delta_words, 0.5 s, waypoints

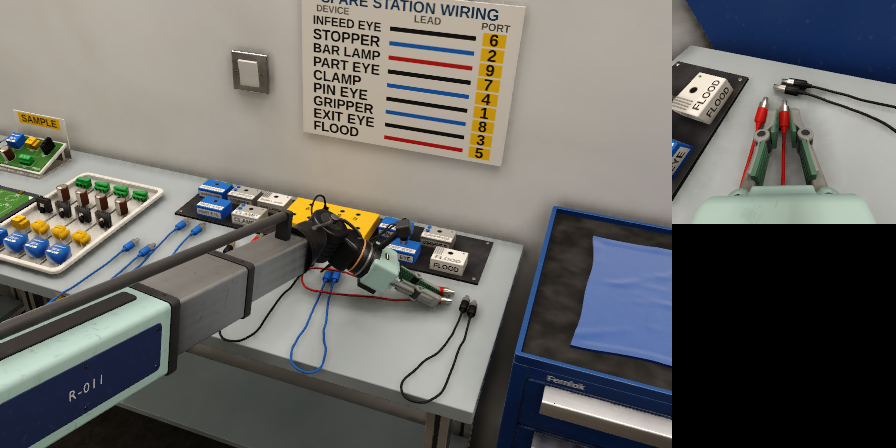R 178 732 970, 86 51 -4, -5 0 -100, 13. Base. Camera 753, 1 52 86, 100 -1 0

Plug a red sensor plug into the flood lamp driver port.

R right 8 up 53 away 13 tipaway 4 cw 13 tipleft 26 close 13
